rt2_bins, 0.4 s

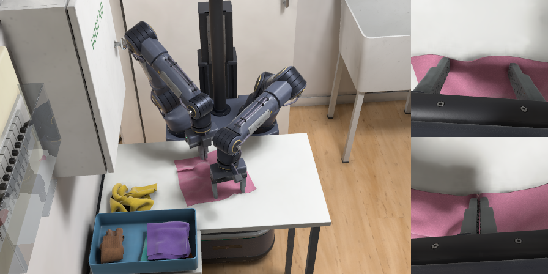R 365 -78 894, 0 0 -100, -37 93 0, 2. L 546 1 894, 1 0 -100, 20 -98 0, 82. Base. Camera 1709 -53 2169, -75 -1 -66, 3 100 -5

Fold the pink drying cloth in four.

0 128 128 128 128 128 128 254 127 135 128 128 128 128 30 128 128 128
